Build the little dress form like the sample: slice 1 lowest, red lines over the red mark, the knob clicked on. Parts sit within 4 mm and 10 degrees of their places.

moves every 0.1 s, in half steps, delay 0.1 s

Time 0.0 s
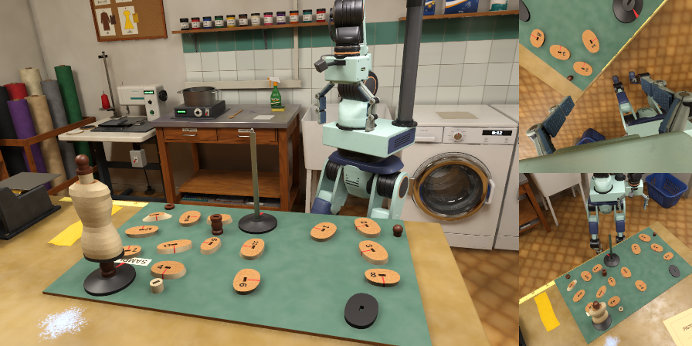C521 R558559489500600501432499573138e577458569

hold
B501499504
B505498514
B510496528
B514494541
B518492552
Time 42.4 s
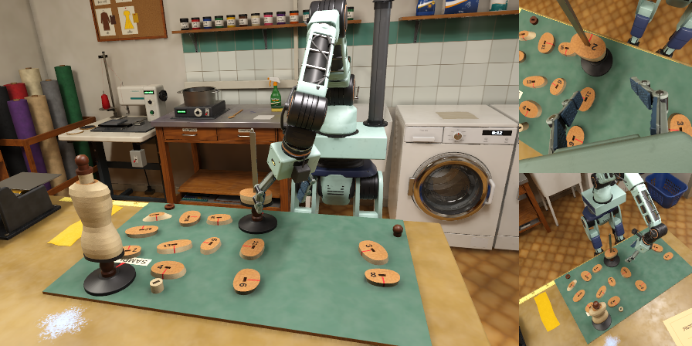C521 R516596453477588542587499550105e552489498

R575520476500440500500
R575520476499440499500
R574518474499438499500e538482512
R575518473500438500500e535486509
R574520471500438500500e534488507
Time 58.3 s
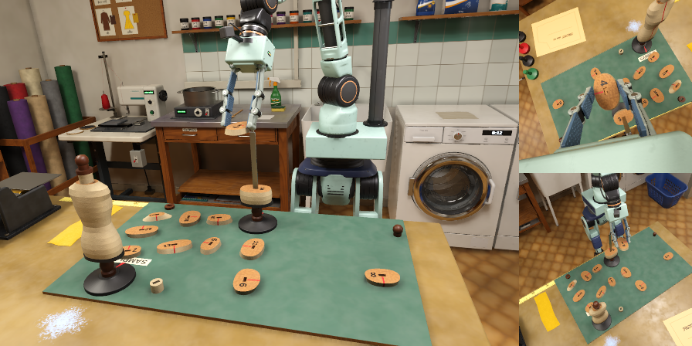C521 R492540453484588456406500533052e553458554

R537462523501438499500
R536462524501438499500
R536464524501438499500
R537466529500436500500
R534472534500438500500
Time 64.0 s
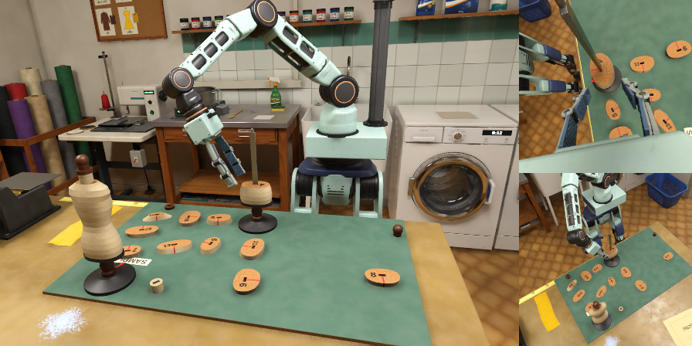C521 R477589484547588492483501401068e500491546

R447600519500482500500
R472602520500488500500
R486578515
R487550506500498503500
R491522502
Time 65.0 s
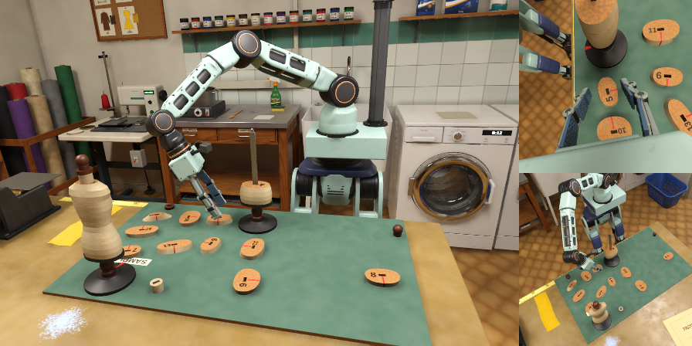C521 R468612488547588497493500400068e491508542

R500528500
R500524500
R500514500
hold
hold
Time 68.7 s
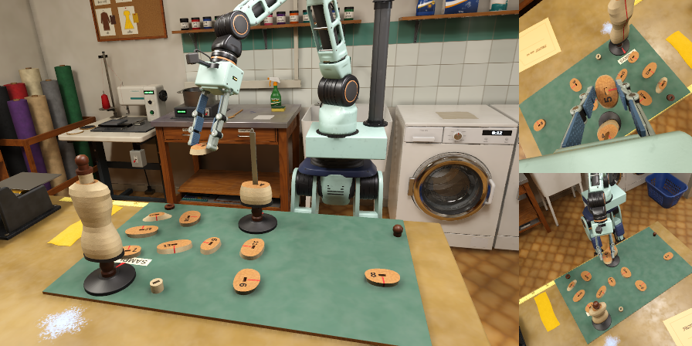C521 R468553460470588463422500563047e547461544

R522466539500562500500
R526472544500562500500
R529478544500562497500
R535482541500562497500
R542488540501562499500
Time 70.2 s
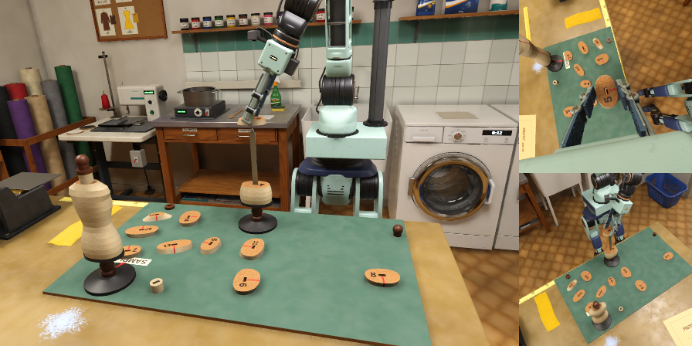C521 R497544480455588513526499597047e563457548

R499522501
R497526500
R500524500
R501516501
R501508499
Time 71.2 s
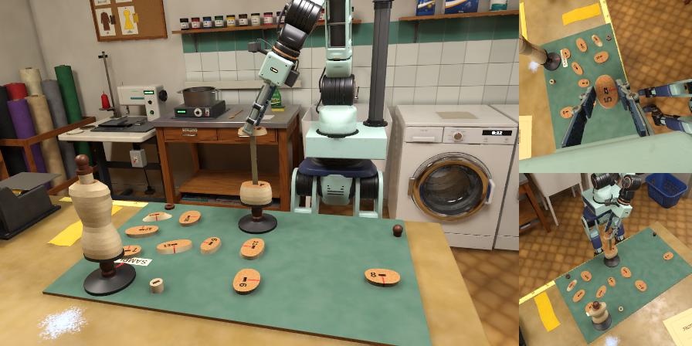C521 R497551480455588513526499597047e562458546

hold
hold
R500522500
R501548501
R500582500
R500606500
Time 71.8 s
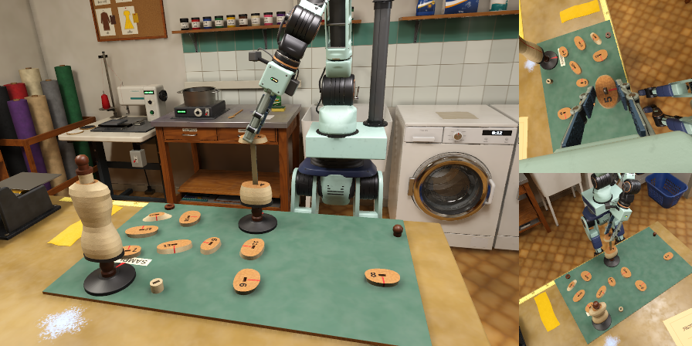C521 R497558480455588513526499597047e562458544

R500614500
R500608500
R500580500
R500550500
R501524501
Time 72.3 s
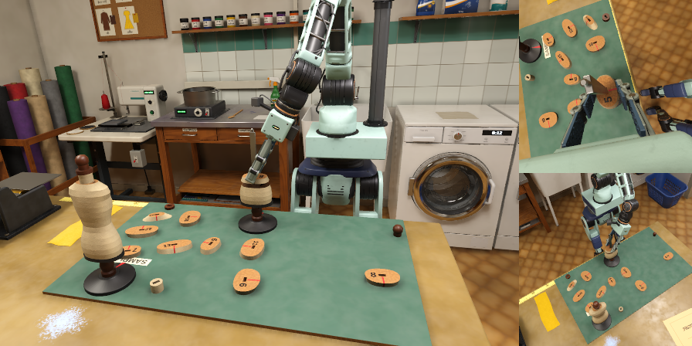C521 R497585480455588513526499597047e558464530

R500510500499500501520
R500504500
hold
hold
hold
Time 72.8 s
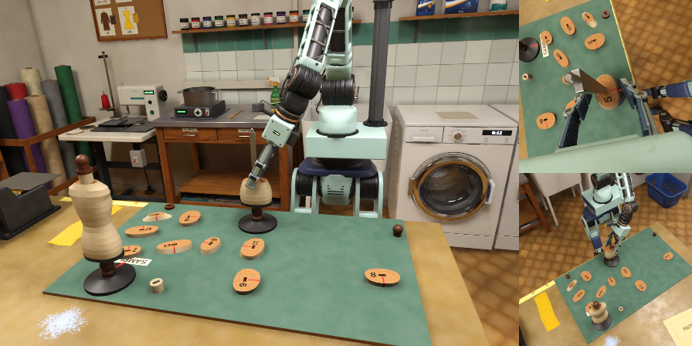C521 R497588480454588512526500597067e558465528

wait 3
R517488495
R535476488
R551462470
R554454449501502499500e508498503
R524468425501506499500
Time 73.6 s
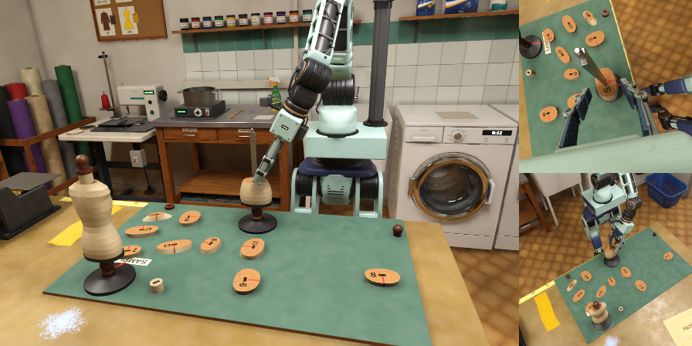C521 R505581476454588512526500597067e561463530

R484492407500508500506
R448520407500508500500
R425536420500508500510
R411554440499508499500
R404568460497508500505
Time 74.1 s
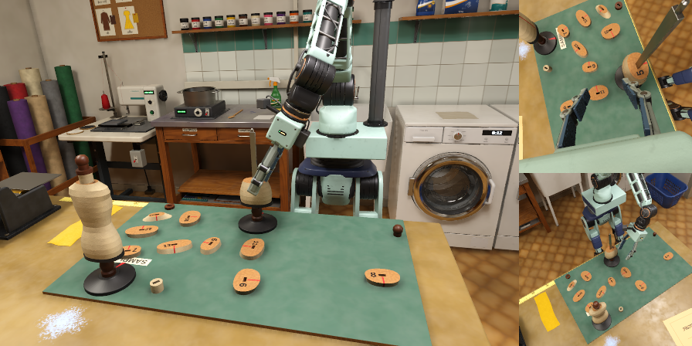C521 R498582454456588517532499595079e555474513

R405578481499508501500
R409584501499508501500
R420586513
R431580519497502503500
R451558517
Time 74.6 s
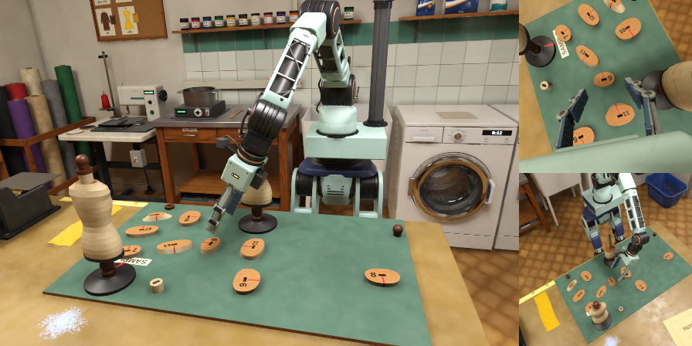C521 R474604450458589520540498592084e541492499

R470538514499500501500
R487516506
hold
hold
R499512501e492506500
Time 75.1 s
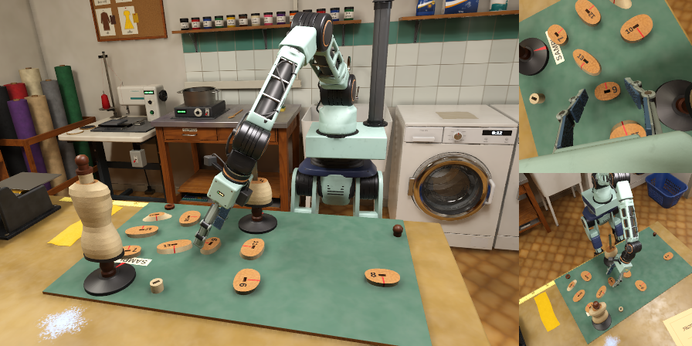C521 R467613453458588519540499592084e537498497

R499524501
R499530501
R500526500
R501514499
hold
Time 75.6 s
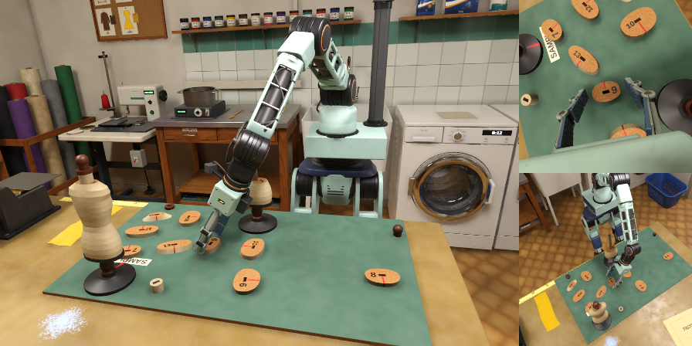C521 R467618453457588519540499592084e535501495

hold
R500500500500500500472
hold
hold
hold
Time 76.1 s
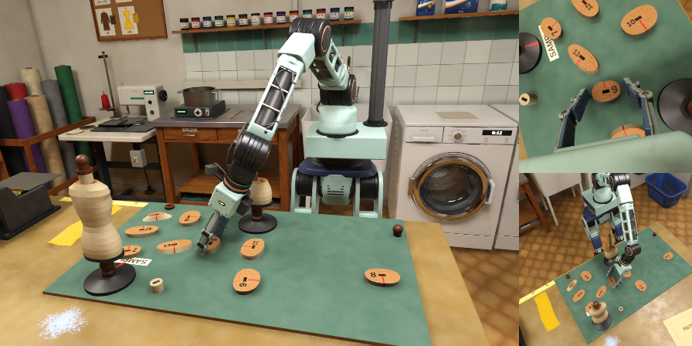C521 R467619453457588519540499592066e535501495

hold
hold
hold
hold
R500478500
R500452500500502500500
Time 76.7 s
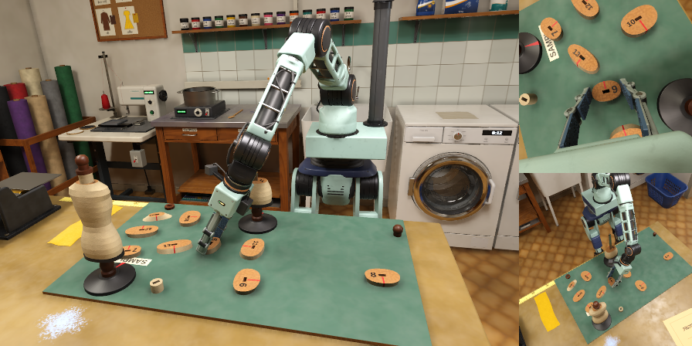C521 R467619453457588519540499592063e535501495

R504416499500508500500
R509392498500516500500
R517382495500534500500
R529388496501552499500
R543394494501562499500e505508490
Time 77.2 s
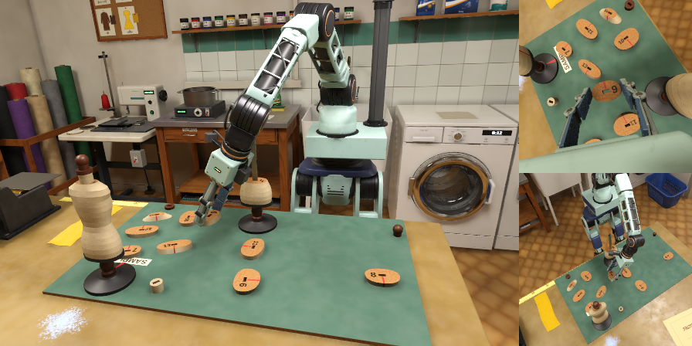C521 R468595452460588524553500585063e539492500

R552404498503562500500e501514489
R556402509501564501500
R553402520501566499500
R545402529501566499500
R540404539501566499500
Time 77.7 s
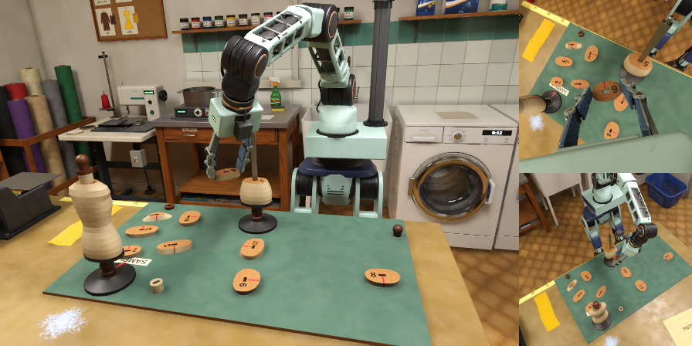C521 R482567453480588542591500542063e540493499

R538412552501564499500
R539418564501562499500
R538444581503554500500
R535470590503544500500
R525494569501526499500
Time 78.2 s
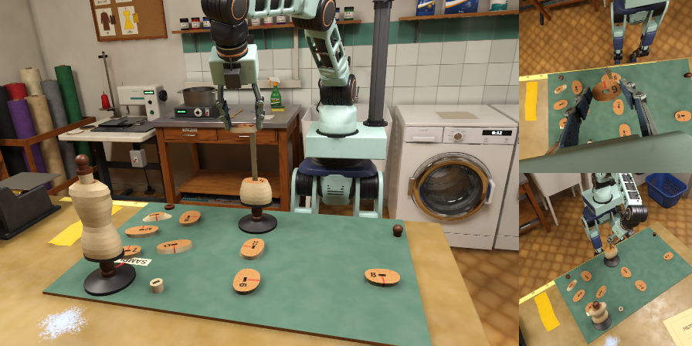C521 R493544471508588547598501482063e542479511

R513506545501510499500
R505508520
hold
hold
hold
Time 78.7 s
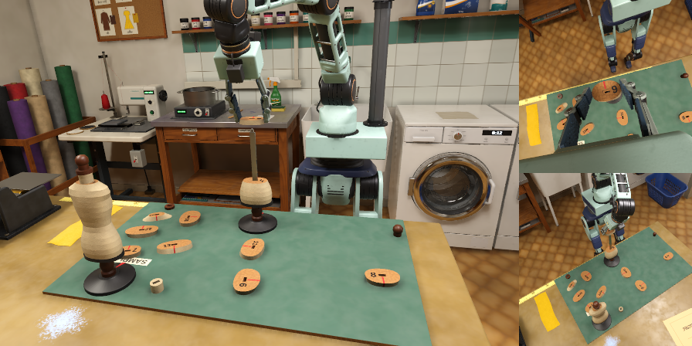C521 R496545480512588546597500474063e544475515

R499512501
R499522501
R497526500
R500524500
R500516500
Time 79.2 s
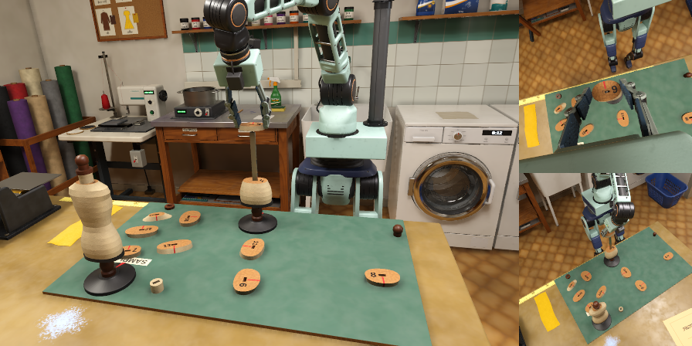C521 R496549480512588547597500474063e543476514

R501508499
hold
R503502500
R500502500
R500502500
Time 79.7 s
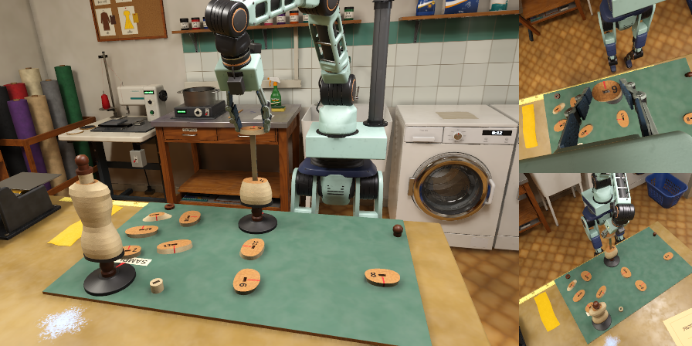C521 R496551480512588546597500474063e544476514

hold
R500502500
hold
hold
R500518500
R500542500
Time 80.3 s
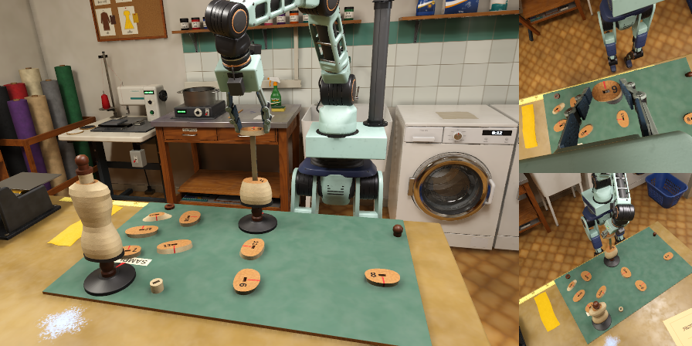C521 R496552480512588546597500474063e544476514

R500574500
R500602500
R500608500e484522479
R500600500
R499572501
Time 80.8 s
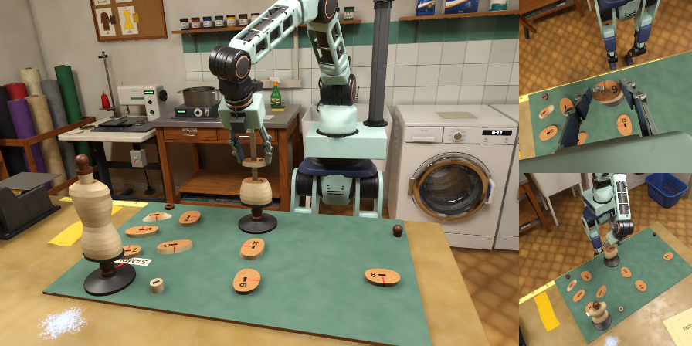C521 R496576480512587547597500475063e541481510

R501544501
R501522501
R500508500500500500520
R500502500
hold
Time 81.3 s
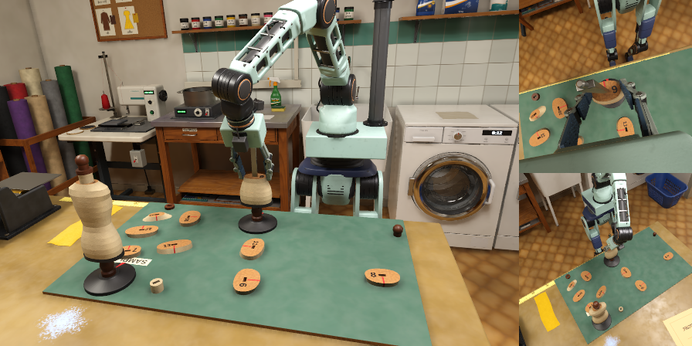C521 R496585480512588547597500475066e540484507

hold
hold
hold
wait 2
R495494483
R486490461500498500500
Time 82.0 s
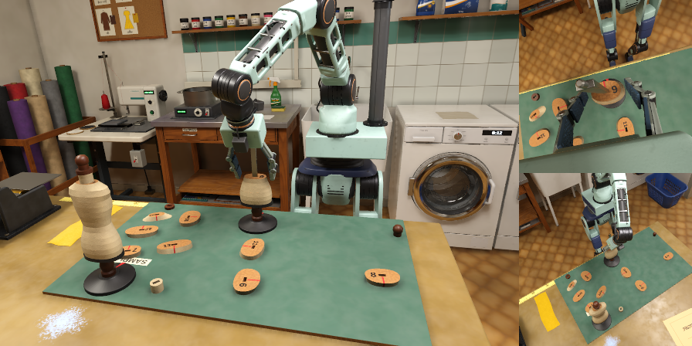C521 R496584479512588547597500474084e540485506

R465490434500486500500
R446492422500470500500
R431502430500454500500
R426512451499444501497
R424520466499440501500
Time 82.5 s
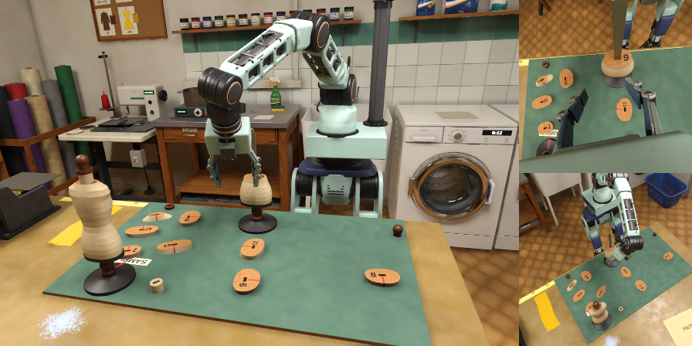C521 R483583462500588548600499501084e535498497

R422524473499438501491
R420528478499438501500
R419530482499438501492
R419530487499438501500
R417532489499436501490e479490519
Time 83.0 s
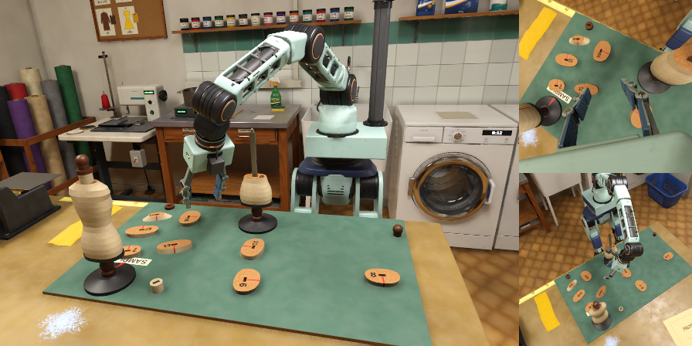C521 R461591456474588540583499555067e531504495

R420532489499438501500
R418532490499438501490
R421530490499438501500
R420528492500438500500
R418530490500438500500
